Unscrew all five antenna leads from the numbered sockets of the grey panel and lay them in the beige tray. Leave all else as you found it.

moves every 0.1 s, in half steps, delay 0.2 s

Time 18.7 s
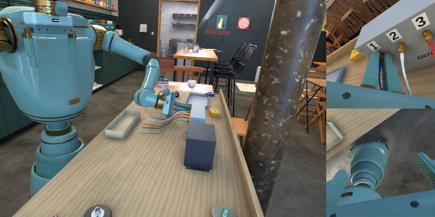C520 R424525399501600500450501414110e364485363 L537583477596527511488571431008e486537535

L498502498389498521500
L497502497387498523500
L497500497387498523500
L497500495387498523500e476520564
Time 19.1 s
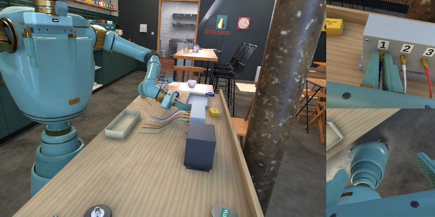C520 R424525400501600500450501414110e364486363 L537583477591538482482497402008e486535551

L497500495393498522500
L497500497412500520500
L497500497437500515508
L495500497467498509500
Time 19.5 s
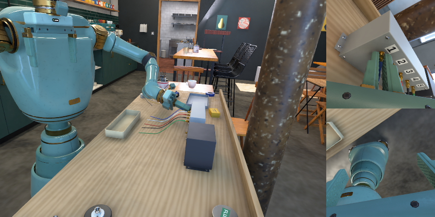C520 R424525400501600500450501414110e364486363 L537582477586524455488424436008e481540565

L498500500489498504500
hold
hold
hold
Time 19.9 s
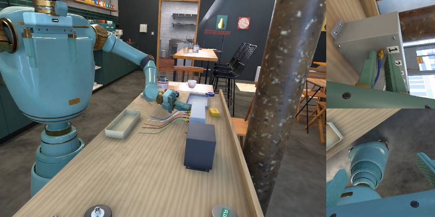C520 R424525399501600500450501414110e364486363 L537582476585518451492412454016e478544568

hold
L500500502524500495500
L503500505549500490500e519472486
L503500503579500484500
L502500502600500481500
